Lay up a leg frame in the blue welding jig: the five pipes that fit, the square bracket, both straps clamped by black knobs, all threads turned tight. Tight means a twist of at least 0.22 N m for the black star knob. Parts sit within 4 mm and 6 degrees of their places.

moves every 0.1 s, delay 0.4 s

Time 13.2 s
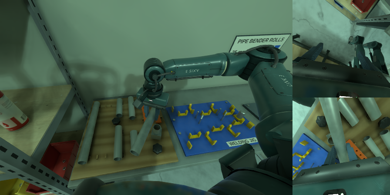C541 R508595328500600500408500539032e584534324 L387581223500600500588500548110e392549152 E476540

R554500495500517500500
R554500495500517499500
R553500494500517499500
R553500494500517500500
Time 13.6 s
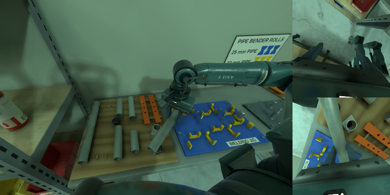C541 R531595325500600500421500561032e604537310 L386581223500600500588500548110e392549152 E476540

R553499495500517500500
R553499496500517499500e515509447
R550499495500516499500
R544500495500514500500
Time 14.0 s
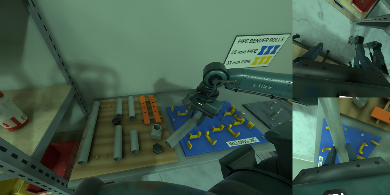C541 R553596323500600500438500579032e620541288 L386581223500600500588500548110e392549152 E476540

R534500497500511499500
R523499498500508499500
R512498499
hold
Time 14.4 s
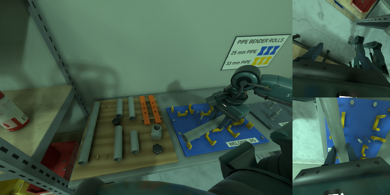C541 R575597321500600500459500591032e627545266 L386582223500600500588500548110e392549152 E476540

R500498501500500500500
hold
R499499500
R500505500501500499500
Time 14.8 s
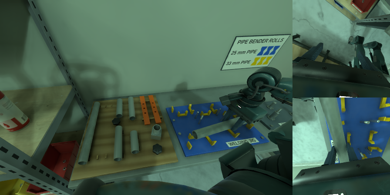C541 R586598320500600500470500595032e627545257 L386582223500600500588500548110e392549152 E476540

R501512501501500497500
R502518501501500496500e500501503
R501520501501500496500
R500518500
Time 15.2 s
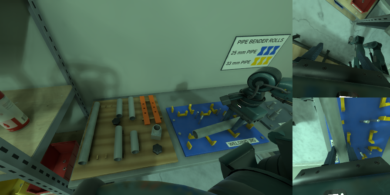C541 R586598320500600500470500595032e627545257 L386582223500600500588500548110e392550152 E476540

R499514499
R497510498
R495507498
R495506499500500502500
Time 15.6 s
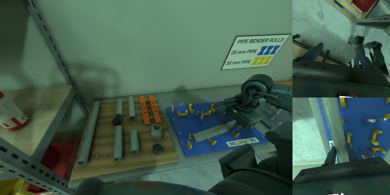C541 R587605321505600501470500596032e627545258 L387581223500600500588500548110e392549152 E476540

R497507499499500505500
R498508499498500505500
R499508499499500504500
R499505499
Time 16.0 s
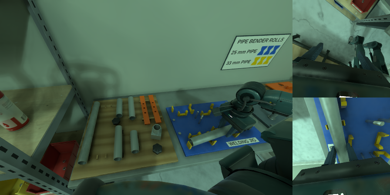C541 R586610320506600502470500596032e627544260 L386581223500600500588500548110e392549152 E476540

R499501500500500501500
hold
hold
R499500500500500501511
